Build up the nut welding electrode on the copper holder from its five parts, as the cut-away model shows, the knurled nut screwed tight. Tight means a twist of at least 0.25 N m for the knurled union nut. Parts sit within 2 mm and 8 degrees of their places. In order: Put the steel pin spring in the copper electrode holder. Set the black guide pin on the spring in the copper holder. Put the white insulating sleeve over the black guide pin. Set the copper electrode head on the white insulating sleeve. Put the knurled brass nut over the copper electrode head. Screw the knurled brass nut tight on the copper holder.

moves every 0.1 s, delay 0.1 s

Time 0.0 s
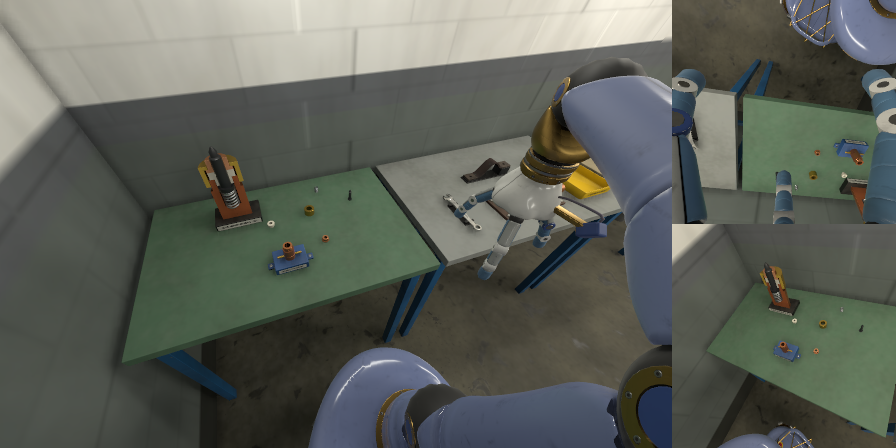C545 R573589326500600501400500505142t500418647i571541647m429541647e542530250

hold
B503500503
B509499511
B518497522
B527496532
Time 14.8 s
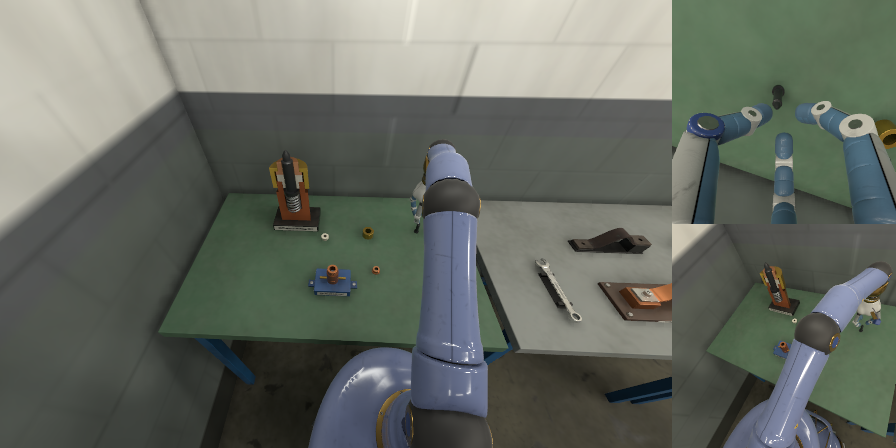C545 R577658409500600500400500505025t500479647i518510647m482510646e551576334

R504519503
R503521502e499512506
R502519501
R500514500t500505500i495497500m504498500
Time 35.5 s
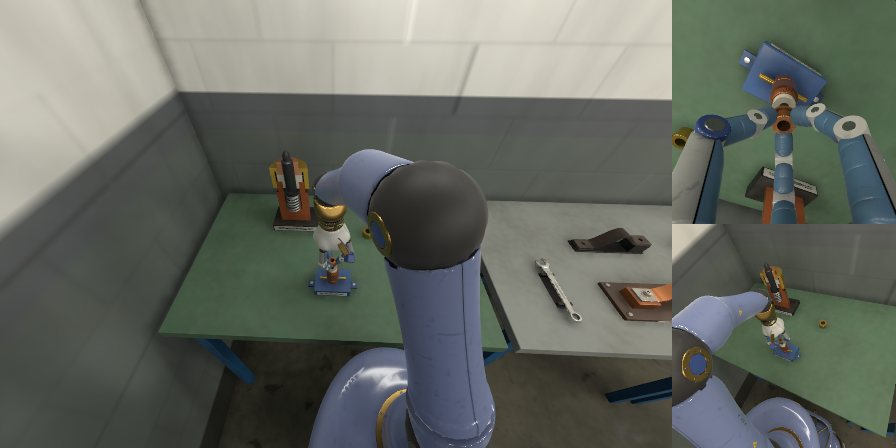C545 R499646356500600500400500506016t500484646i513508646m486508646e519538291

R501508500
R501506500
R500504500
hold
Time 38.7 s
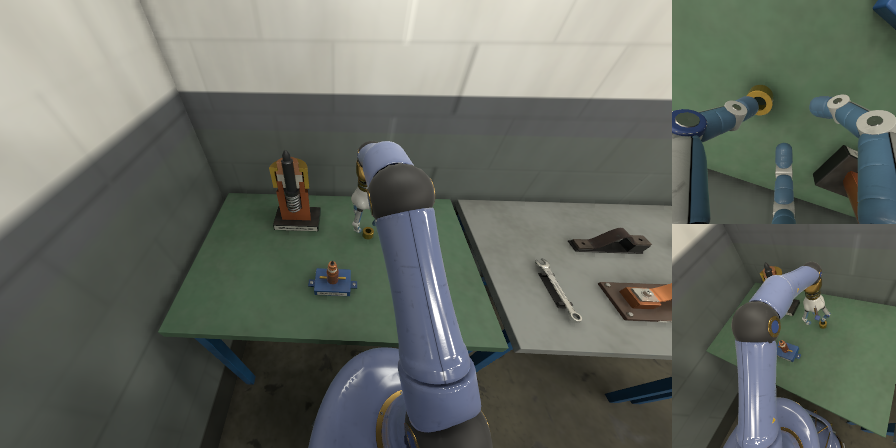C545 R527655400500600499400500505054t500465646i530518647m470517646e524560323

R509525516
R504518509
R502510503
hold
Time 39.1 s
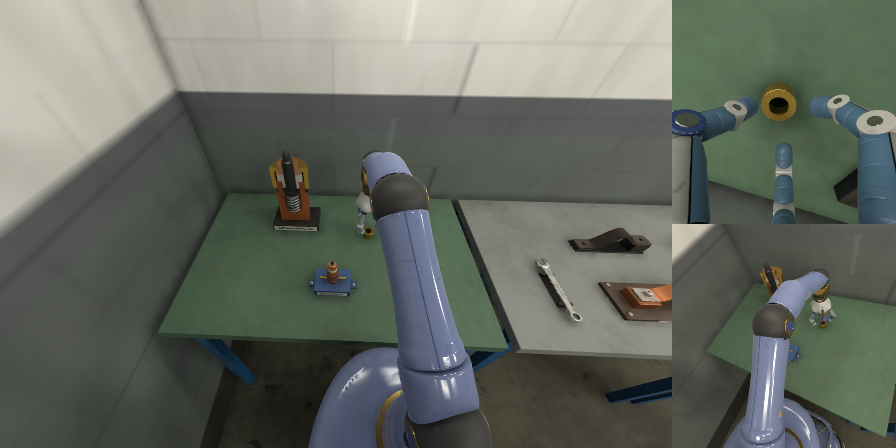C545 R531665406500600500400500505054t500465646i530518647m470517646e526570330

hold
hold
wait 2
R499499500
hold
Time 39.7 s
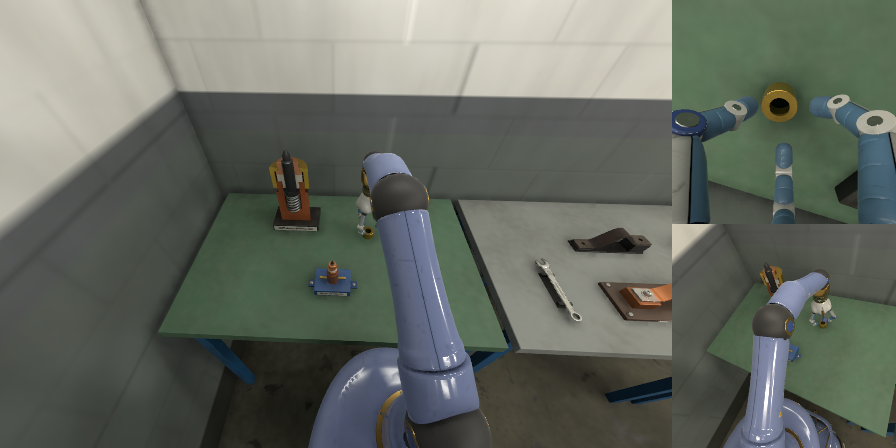C545 R531665406500600500400500505054t500465646i530518647m470517646e526570331

hold
hold
R503506500
R505513500
R504519500
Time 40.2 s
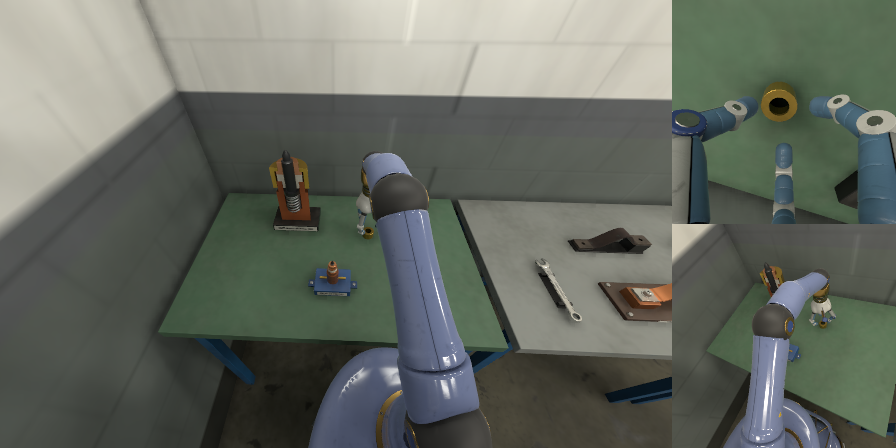C545 R531666406500600500400500505054t500465646i530518647m470517646e526571331

R502521500t500502500i497498500m502499500
R501515500t500504500i496497500m504498500
R501508500t500504500i496497500
Rt500504500i495497500m504498500
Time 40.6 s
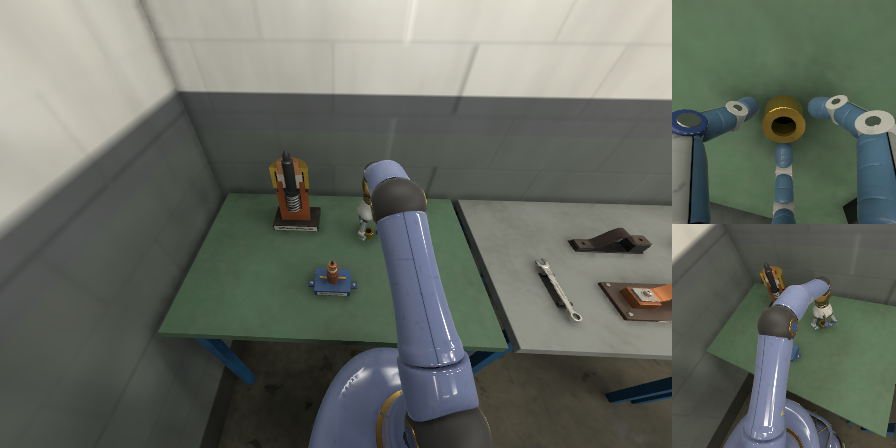C545 R532674406500600500400500505050t500467646i528516647m471517646e527574333

Rt500504500i495498500m504498500
R500500500t500504500i495498500m504498500
Rt500504500i495497500m504498500
Rt500504500i500500499m504498500
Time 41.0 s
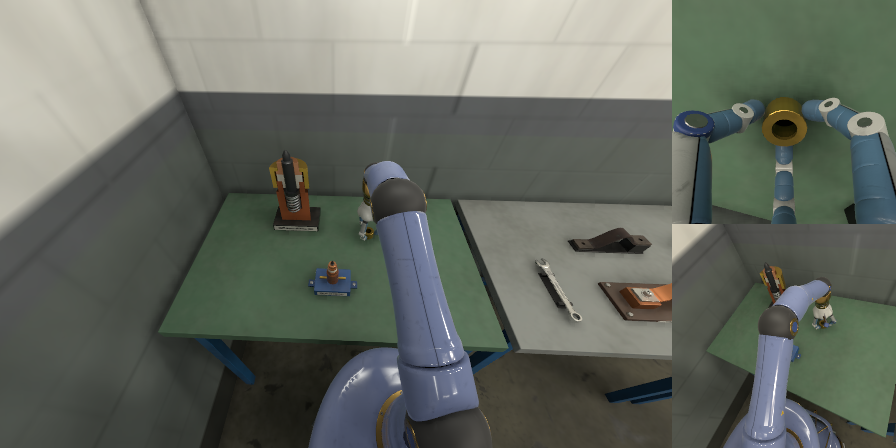C545 R532674406500600500400500505038t500473646i523513647m476514646e527575333

Rt500502500i500500499m499500500
Rt500505498i491495496m507496497
R500499500500499500500t500510496i484491493m513492494
R500494499500493500500t500510496i483490493m515491493
R499487498500486500500t500510496i485491494
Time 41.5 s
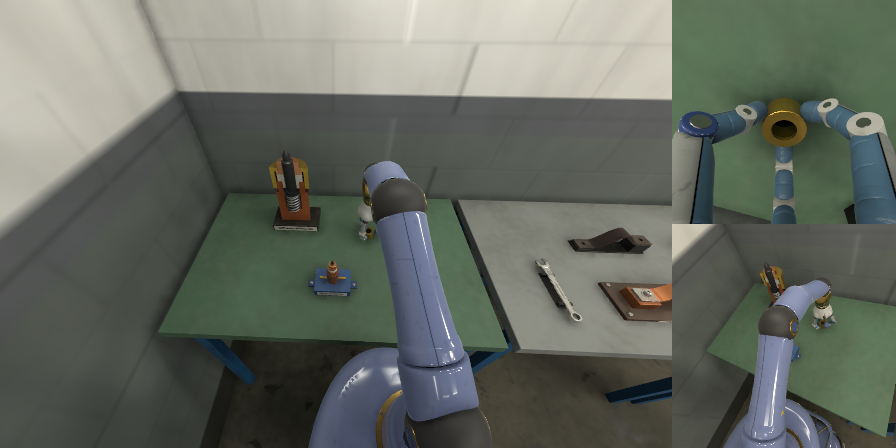C545 R532674406500600500400500505035t500475646i522513646m477513646e527575333

R497481494500482500500i486492494m515493494
R493477489499482500500
R489475483499482500500t500512495i484491493m517492493
R485476478500482500500t500514494i482490491m518490491
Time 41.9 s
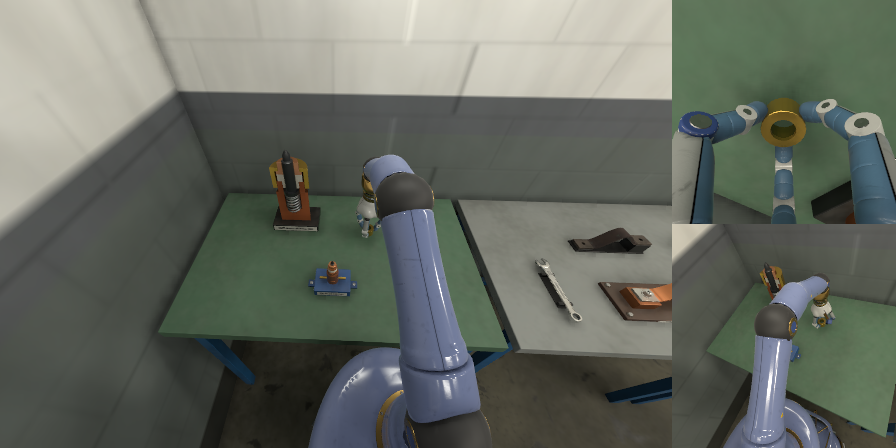C545 R530666403500600500403500477034t500475646i521512646m478513646e528566328

R484478475500482500500t500515494i480489490m520489490e494473478
R483480473499482500500
R483481473499482500500
R483481473499483500500
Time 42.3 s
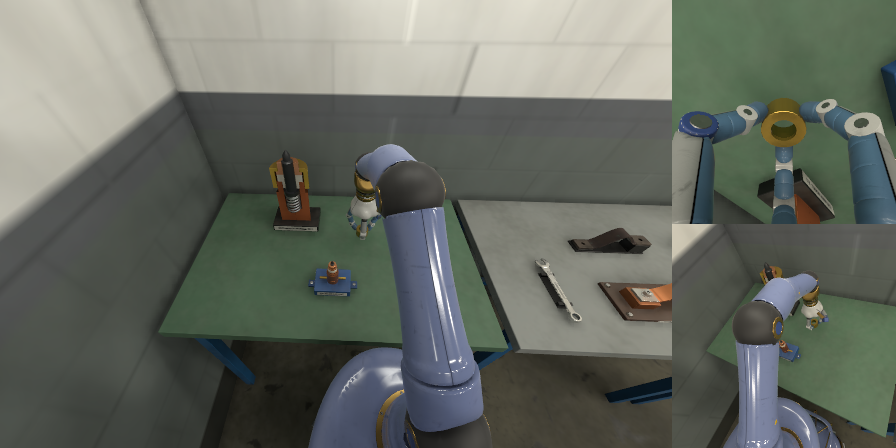C545 R524658393500600500411500455034t500475646i521512646m478513646e526557320

R483482473499483500500
R483482473499482500500
R483482473499482500500
R483482473499482500500
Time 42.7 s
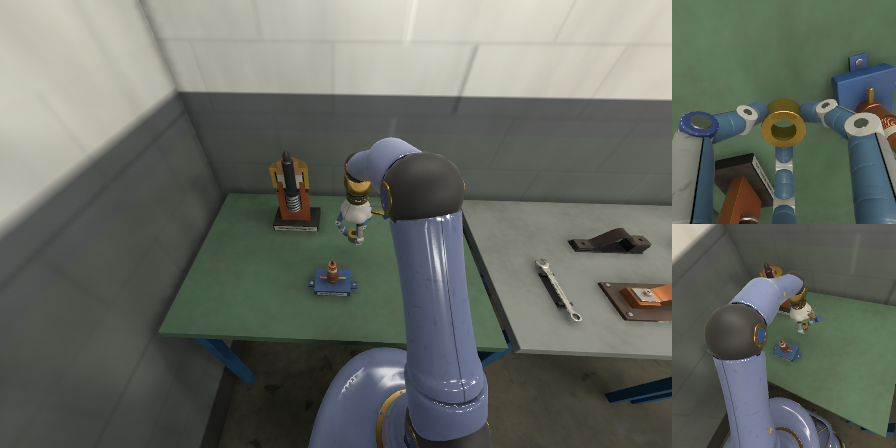C545 R516650382500600500426500432034t500475646i521512646m478513646e526548310

R483482473499483500500
R483483473500483500500
R482484472500482500500
R482487471499482500500
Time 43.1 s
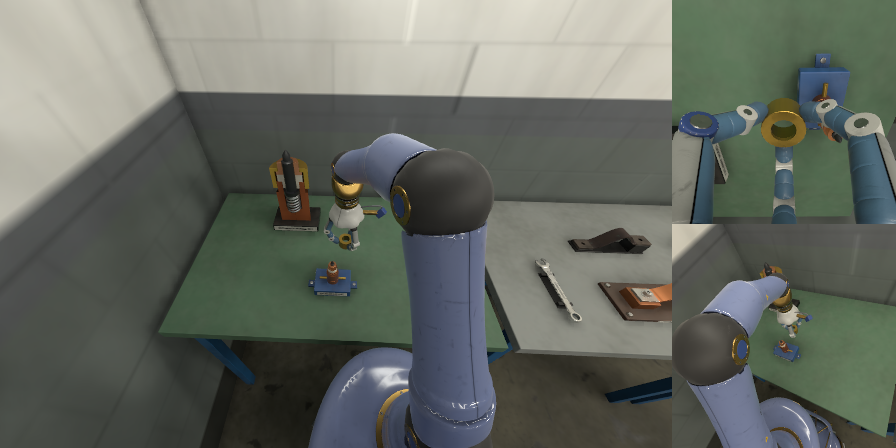C545 R508642370500600501447501415034t500475646i521512646m478513646e526541300

R484492474499482500500
R486496479499482500500
R490499485499483500500
R493500490499484501500
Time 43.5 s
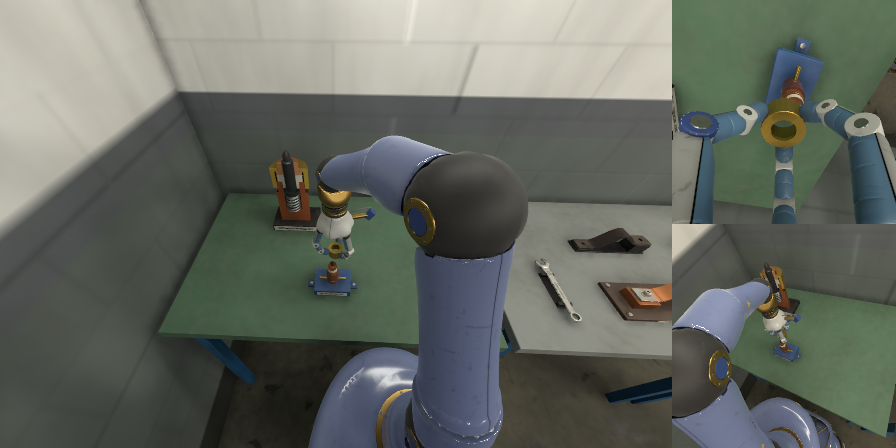C545 R500638359500600501472501404034t500475646i521512646m478513646e527537292

R497501495499490501500
hold
hold
hold
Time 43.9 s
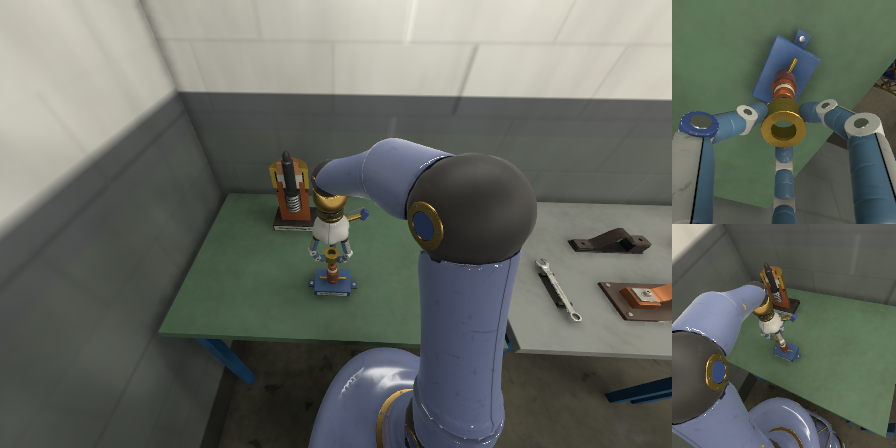C545 R498639356500600500488500401034t500475646i521512646m478513646e527536290

hold
hold
R501499500
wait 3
R500507500500500499500
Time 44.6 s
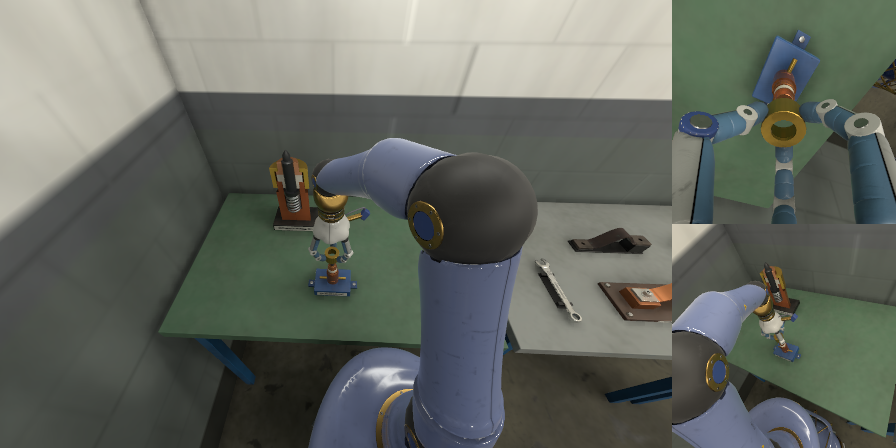C545 R499639356500600500487500401034t500475646i521512646m478513646e528536291

R500515499
R500518500500500501500
R501516500500500503500
R502514500499500504500
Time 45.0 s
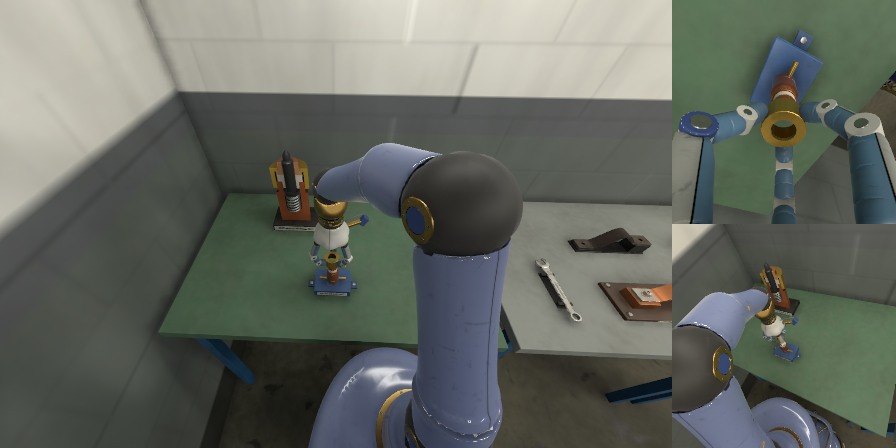C545 R499645356499600499487499401034t500475646i521512646m478513646e527538293

R501512500498500504500
R501508500499500503500
R501506500499500502500
hold
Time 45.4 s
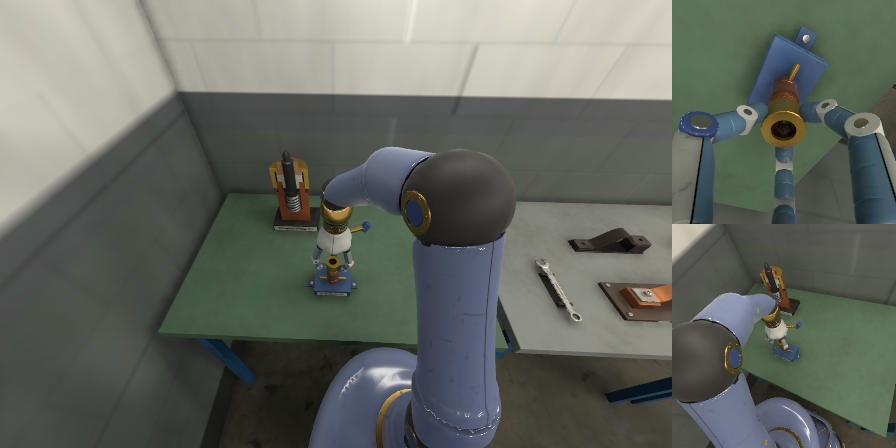C545 R499650356494600498487497401034t500475646i521512646m478513646e528539296

R500500500500500501500
R500499500
hold
hold
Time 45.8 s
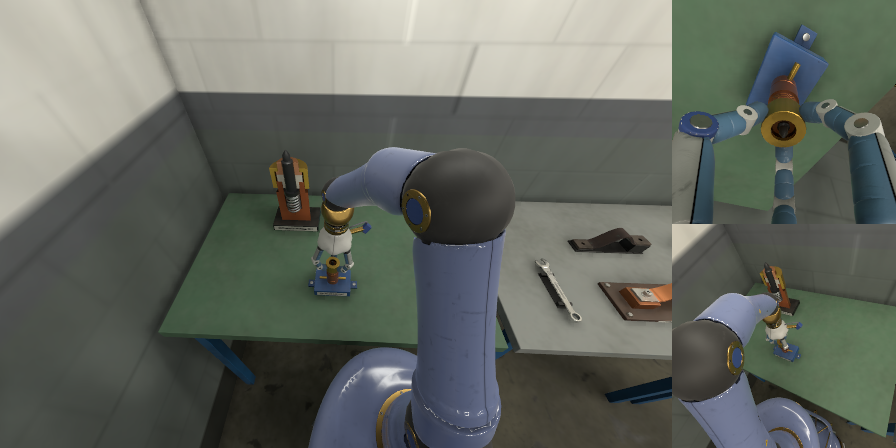C545 R499650356493600497487496401034t500475646i521512646m478513646e528539297

R500500500
R500501499
R500502499
Re496501499
R499500500
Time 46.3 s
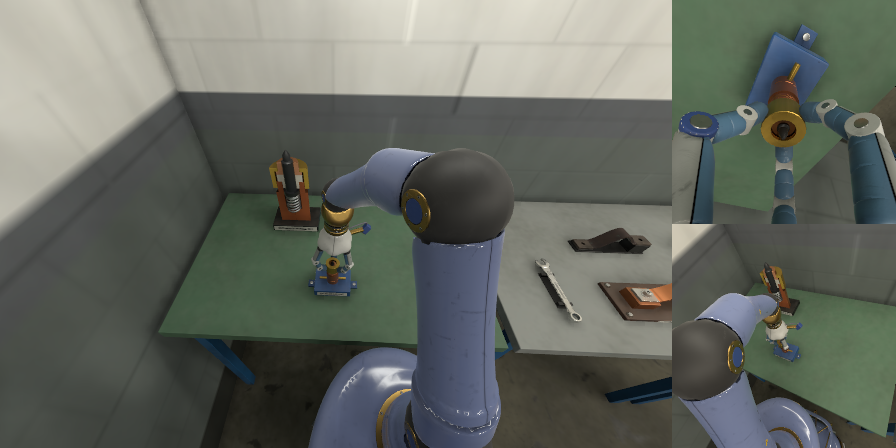C545 R499651356493600497487496401034t500475646i521512646m478513646e528539297

R499500500
R500501500501500498500
R499501499501500497500
R498500499502500496500
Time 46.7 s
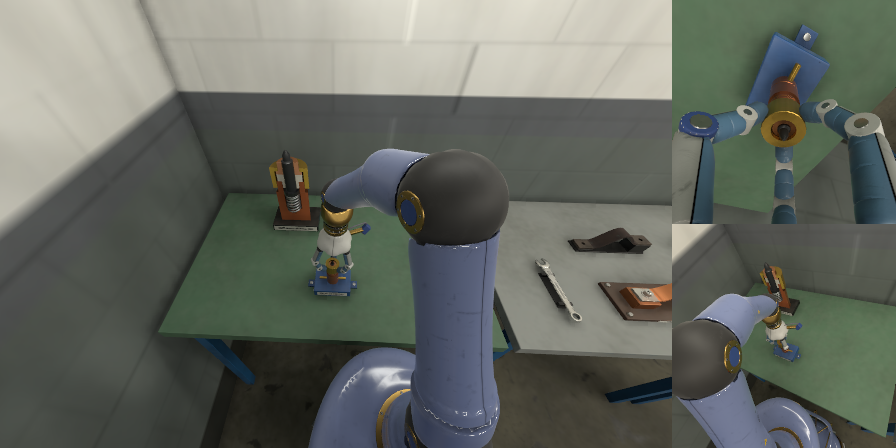C545 R499651356494600498487497401034t500475646i521512646m478513646e526539297

R499500500503500495500
R500501500503500494500
R500502500502500494500
R501502500
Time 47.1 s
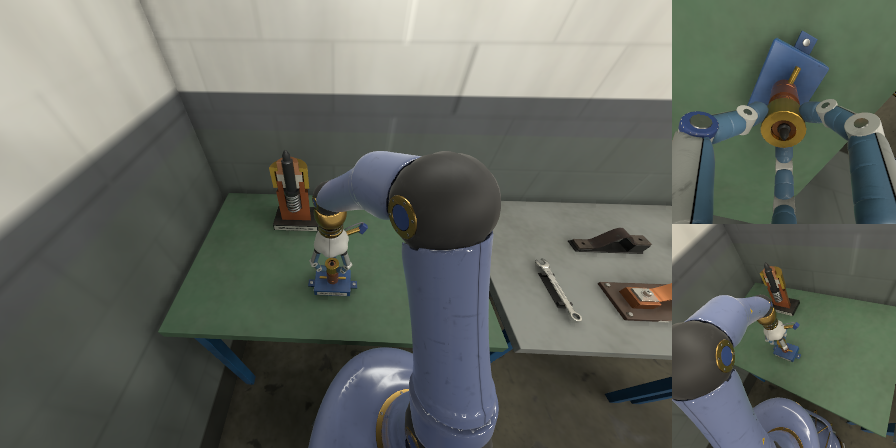C545 R499651356502600501487501401034t500475646i521512646m478513646e524539296

R503502501500500500500
R502503501499500502500t500516493i481489491
R500504500499500503500
R500504500499500503500
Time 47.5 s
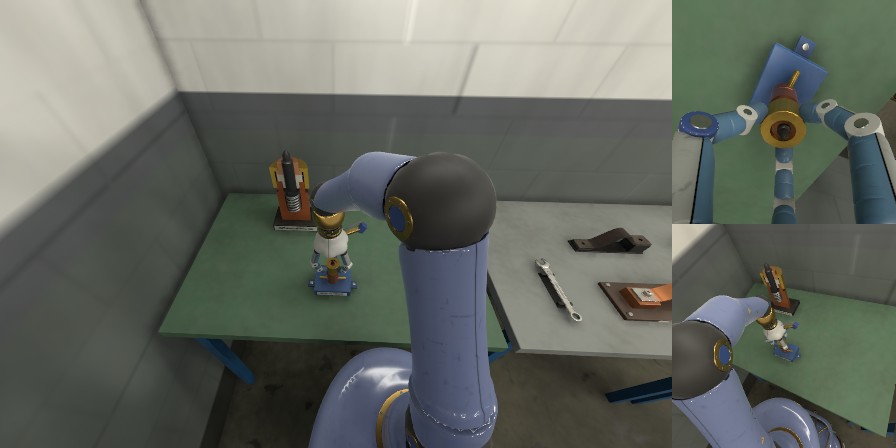C545 R499652356503600501487501401034t500475646i521512646m478513646e524539296

hold
hold
R500500500
R500497500499500502500
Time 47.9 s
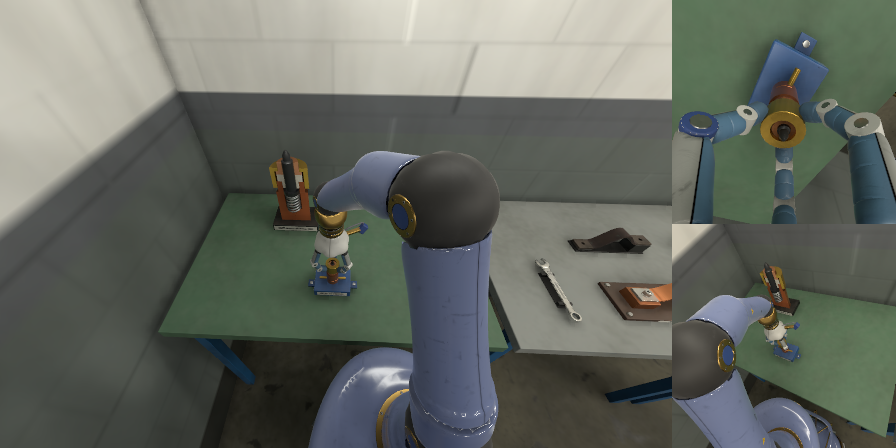C545 R499652356500600500487500401034t500475646i521512646m478513645e525539296

R501496500498500505500
R502496501497500506500
R502497501498500504500
hold
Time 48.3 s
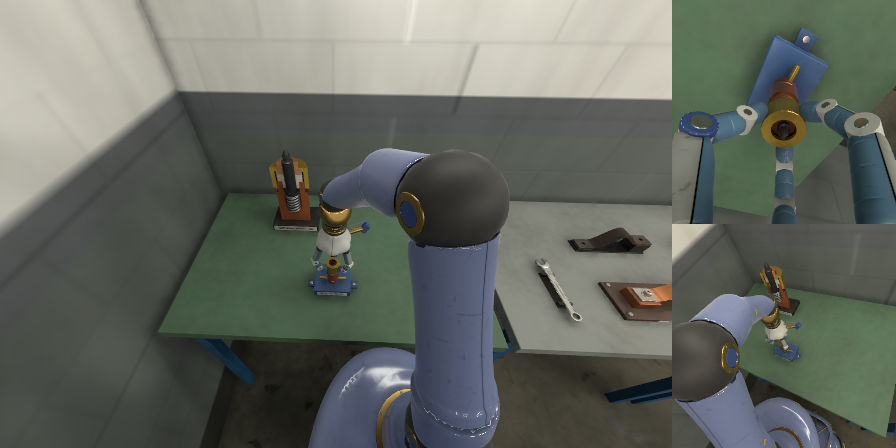C545 R499650356495600498487497401034t500475646i521512646m478513646e527539296

hold
hold
R500501499
R500502499500500499500
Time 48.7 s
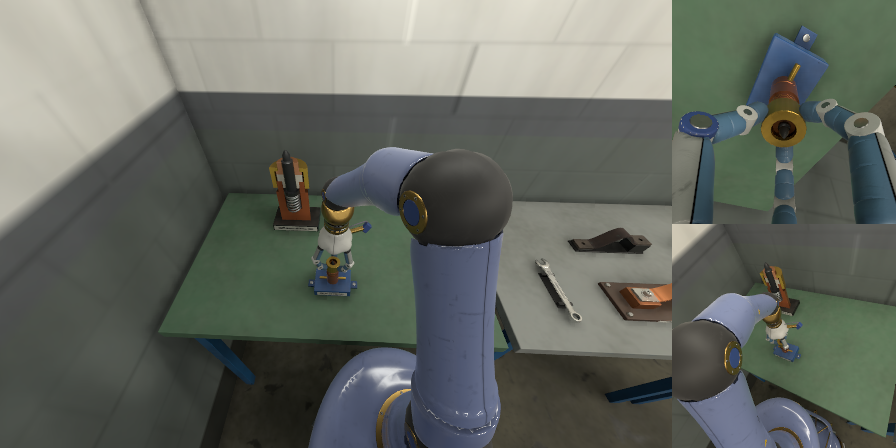C545 R499650356493600497487496401034t500475646i521512646m478513646e527539296

R499502499
R499501500
R499501500
hold
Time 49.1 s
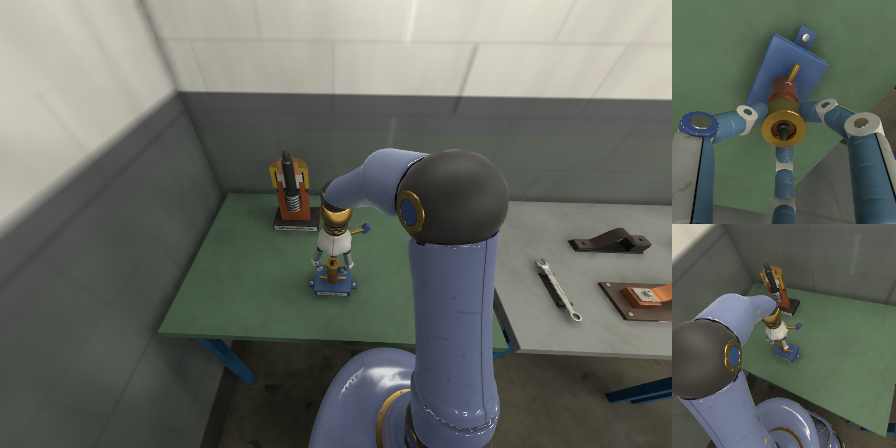C545 R499651356494600497487496401034t500475646i521512646m478513646e527539297

R499500499501500499500
R499500499502500497500i480490491m519489491
R499500499502500496500
R499500500502500495500
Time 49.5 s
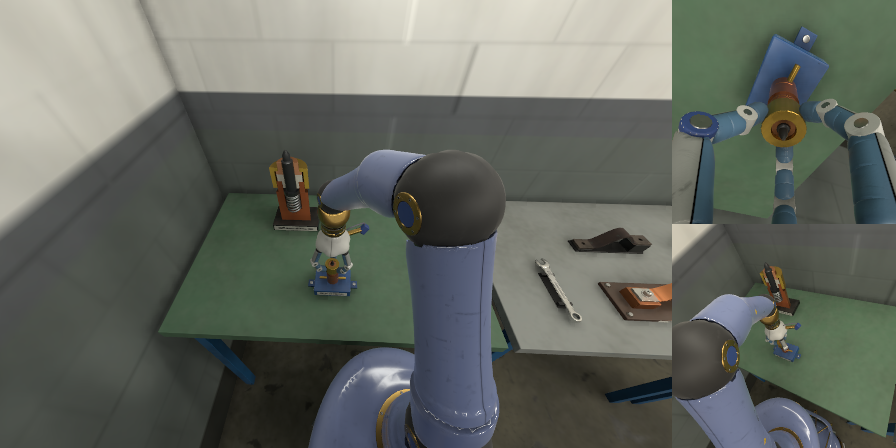C545 R498652356497600499487499401034t500475646i521512646m478513646e526539297

R499501500503500494500
R499501500503500494500
R501501500
R503501501500500500500
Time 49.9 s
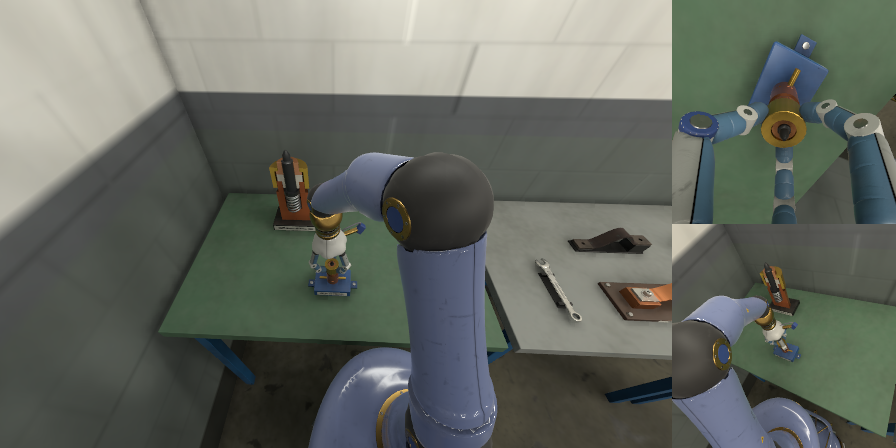C545 R498652356505600502487503401034t500475646i521513647m478513646e523539296

R503502501499500502500
R500502500498500503500
R500501500499500503500
hold
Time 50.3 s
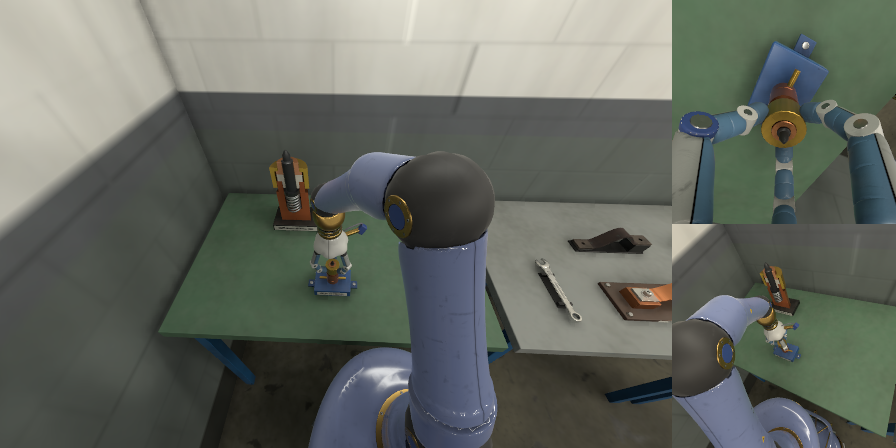C545 R499653356502600500487501401034t500476646i521513647m478513646e524540297

hold
R500501500500511501500
R500501500499524501500
R499501500500537501500
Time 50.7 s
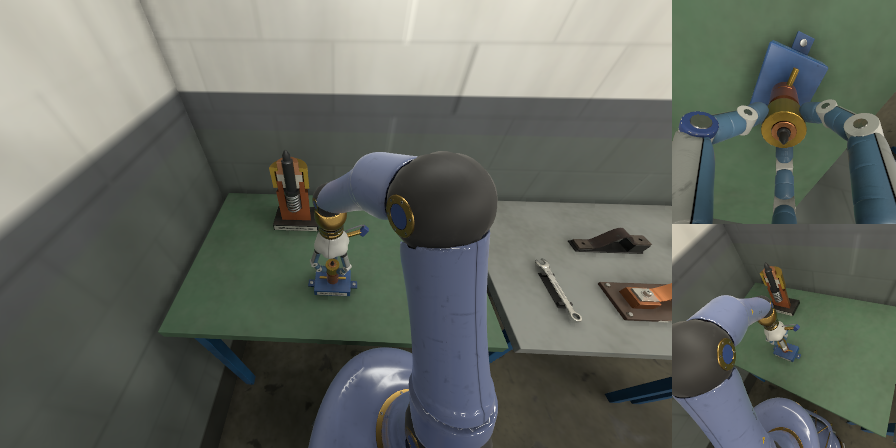C545 R499653356500600500476500403034t500476646i521512647m478513646e524540297

R499501500500548500500
R499501500500553500500
R499501500500554500500e488500495
R500501500501553500500
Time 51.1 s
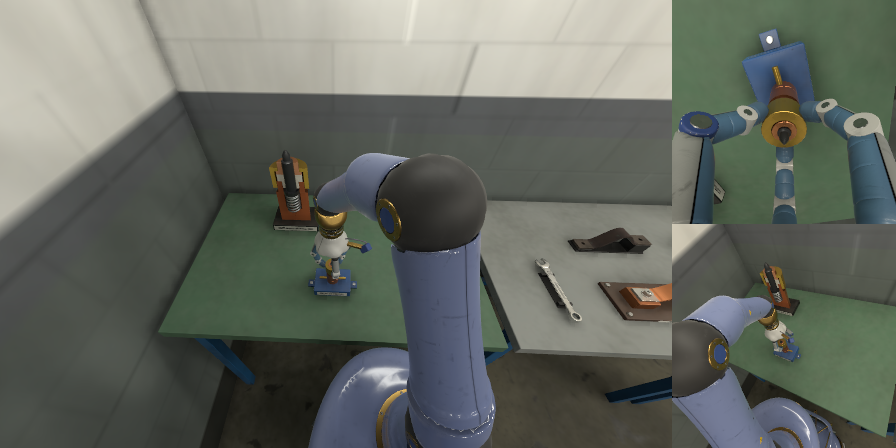C545 R499653356500600500418500442034t500476646i521512647m478514646e522540296

R499501500501553500500
R499501500500554500500
R499501500500554500500
R499501500500553500500
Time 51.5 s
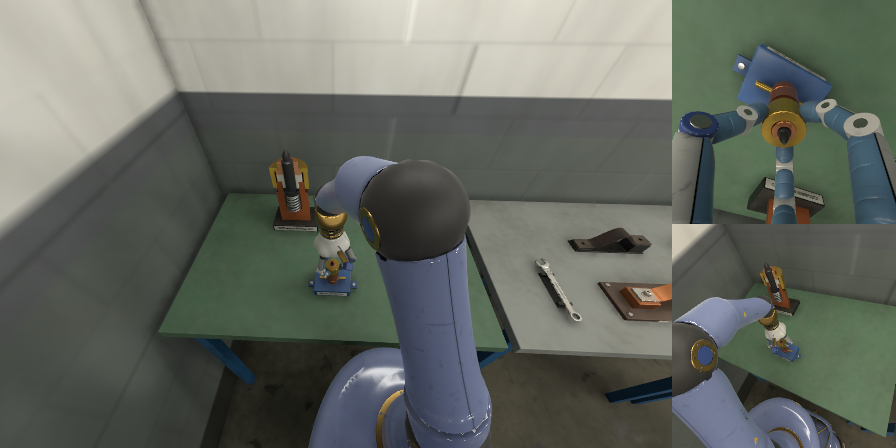C545 R499653356500600500402500519034t500475646i521512647m478513646e517540294

R499501500500553499500
R499501500500553499500e486502496
R500501500500554500500
R500501500500554500500
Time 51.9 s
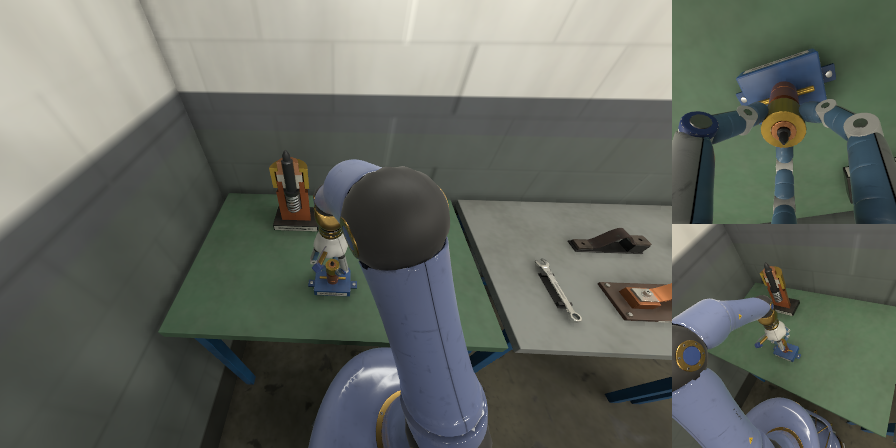C545 R499653356500600500446500584034t500475646i521512647m478513646e513541292

R500501500500553499500
R499501499500553499500
R500501499500553500500e485505494
R500501499500553500500
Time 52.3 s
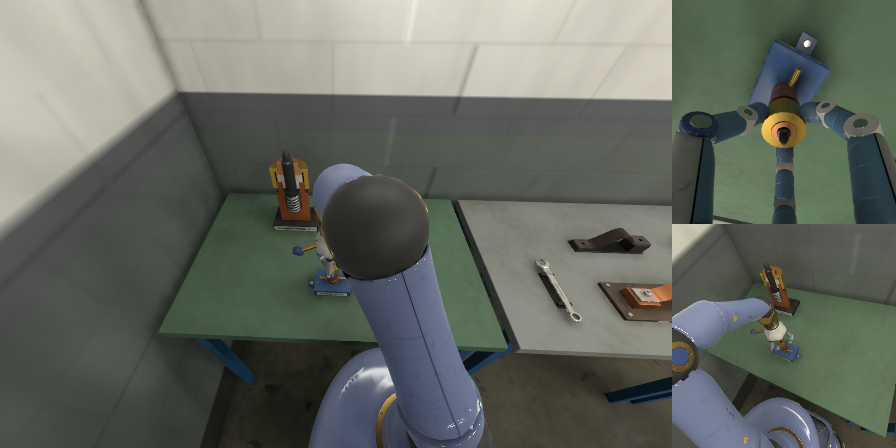C545 R498653356500600500523500597034t500476646i521513647m478514646e508542291

R500501499500553499500
R500501499500553499500
R500501499500553499500i480490490m519487490
R500501499500554499500
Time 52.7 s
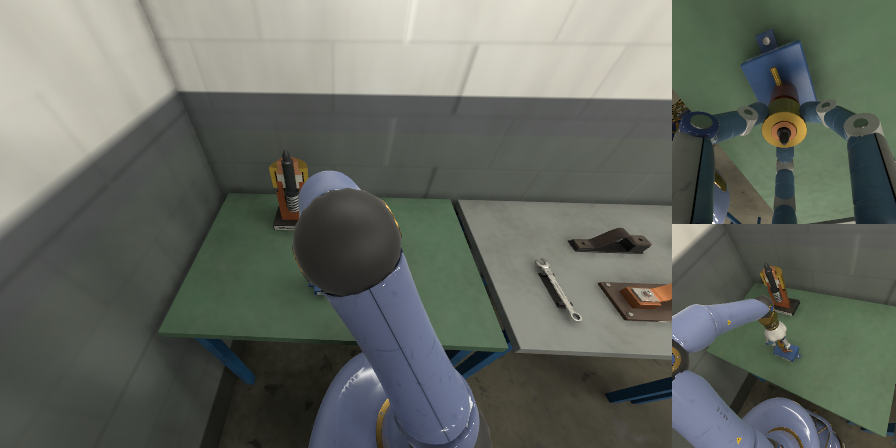C545 R499653356500600500586500551034t500476646i521513647m478514646e502544288

R500501499500553500500e480509495
R500501499500553500500
R499502498499553499500
R500502498499553499500
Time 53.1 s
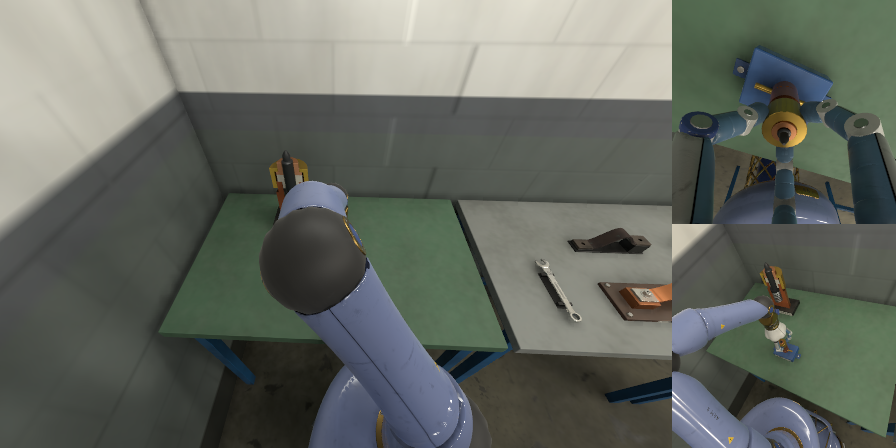C545 R499653356500600501596500473034t500476646i521513647m478513646e494547286

R500502498500551500500t500511495i484492493m514490493
R499502498500542500500t500504498i494498498m505497498
R499502499499531500500t500499500i500501500m499500500
R499502499499517500500i500501500m498501500
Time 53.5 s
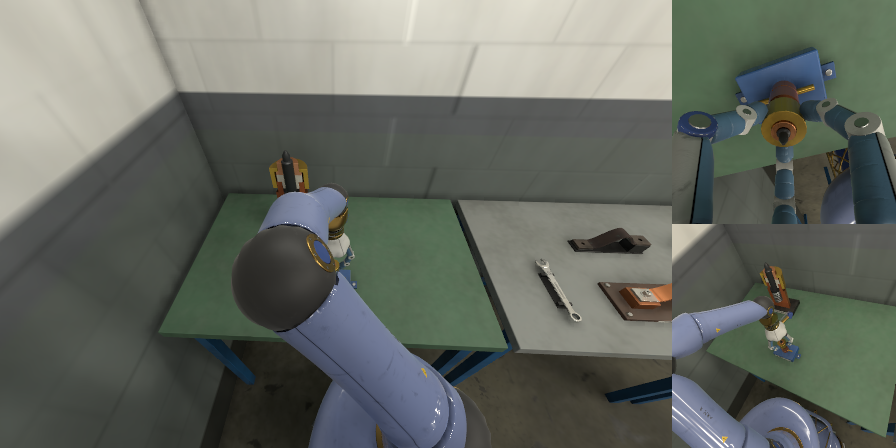C545 R499653356500600501557501418035t500474646i523512647m478513646e487551284

Rt500499500i500502500m498501500
Rt500498500i500502500m498501500
Rt500497500i502502500m497502500
Rt500497500i502502500
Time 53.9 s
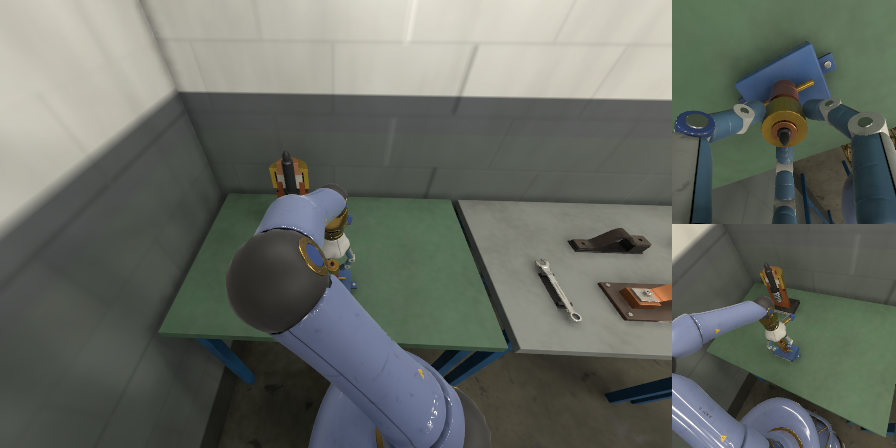C545 R498654356500600500549500413040t500472646i525514647m476515646e486553284

R500499500500497500500
R500499500500488500500i502501499
R500500500500476500500m499500500
R501500500500462500500i501500500e511493503
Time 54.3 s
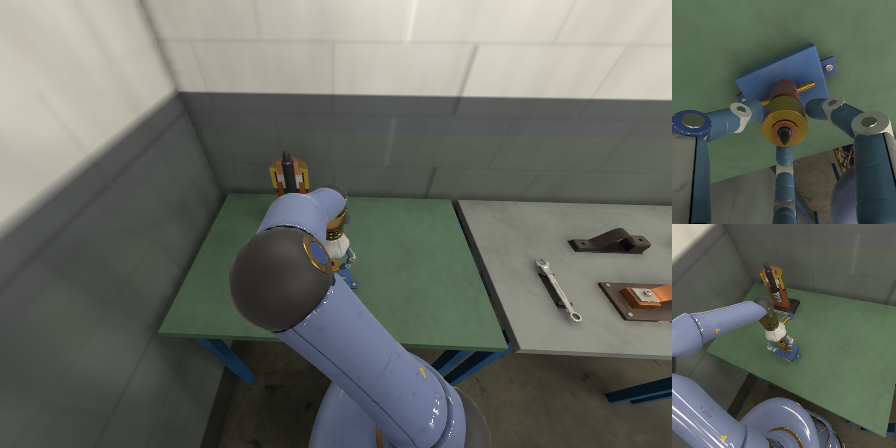C545 R498654356500600500565500424045t500470646i527516646m474516646e488551285

R501499500500452500500t500499500
R500499501500449501500
R500500501500448501500t500499501
R500500500500448501500
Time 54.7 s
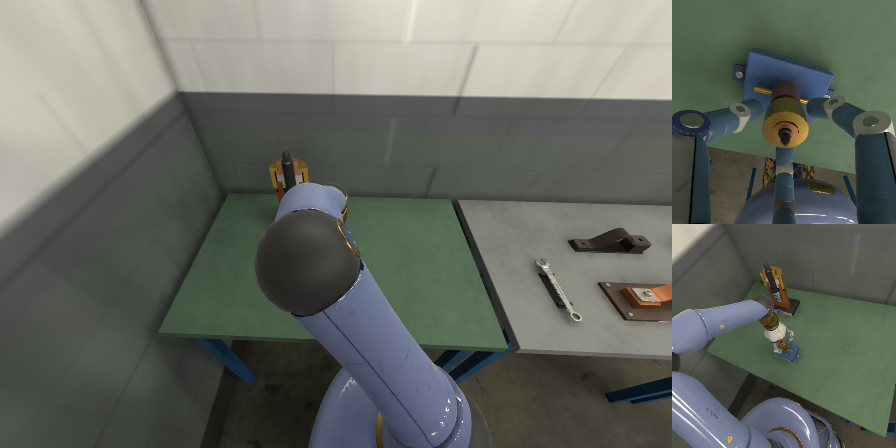C545 R498653356500600500598500479047t500469646i528516647m473516646e493548286

R500499500500448501500
R500499500500448501500e514494504
R500499500500448500500
R500500500500448500500
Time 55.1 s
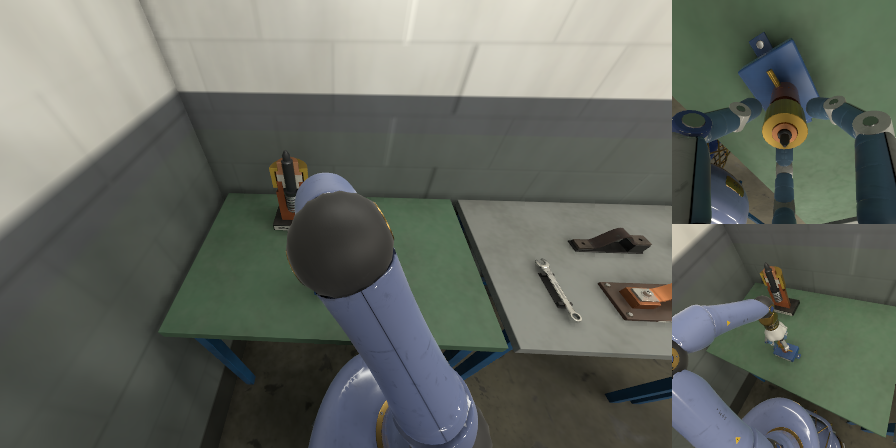C545 R498653356500600500583500555047t500468647i528516647m473516646e501544288

R501500501500448501500
R501500501500448501500
R500499500500448500500
R500499499500448500500
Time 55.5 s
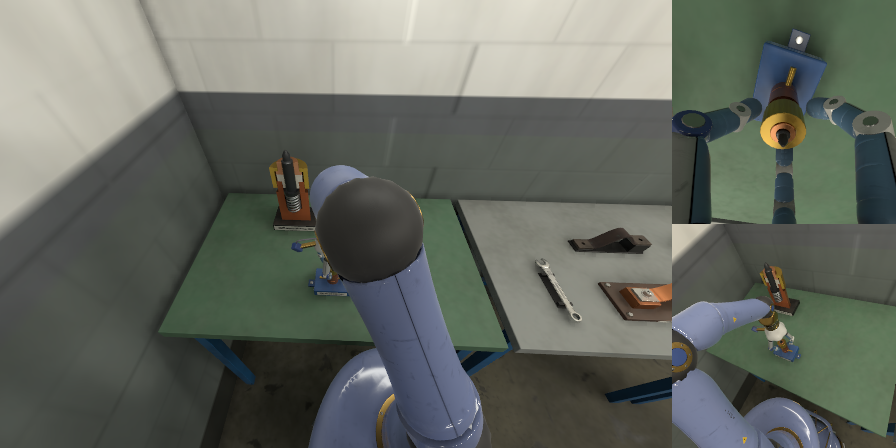C545 R499653356500600500519500598047t500468647i528516647m473516646e507542290

R500499500500448500500
R500500500499448500500e508498504
R500500500499448500500
R500500500500448500500
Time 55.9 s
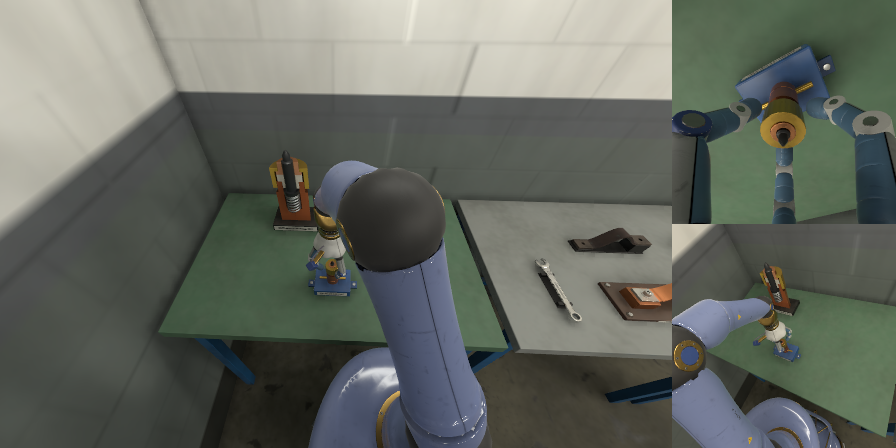C545 R499653356500600500435500576047t500468647i528516647m473516646e513541293

R501500500500448501500
R500499500499448501500
R500499500500448500500
R500500500500448500500e506499502
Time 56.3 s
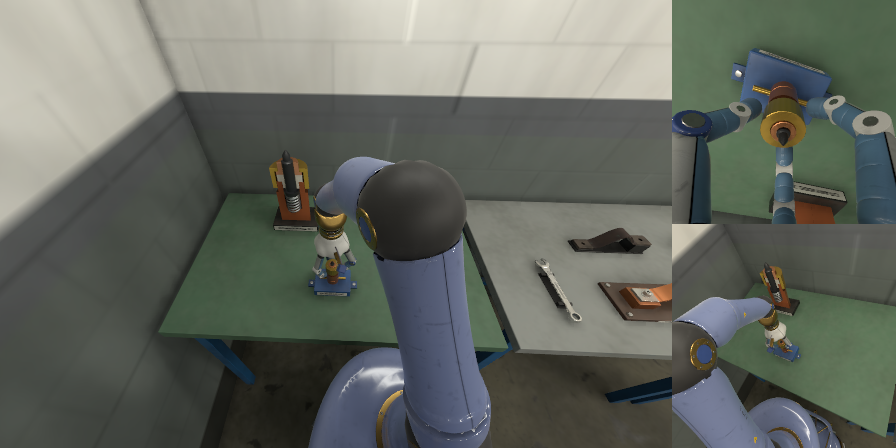C545 R498653356500600500401500516047t500468647i528516647m473516646e517540294

R500500500500449500500
R500500500500448500500
R501500500500448500500t500504500i496498500m502499501
R500500500500448500500t500506500i495497500m503498501
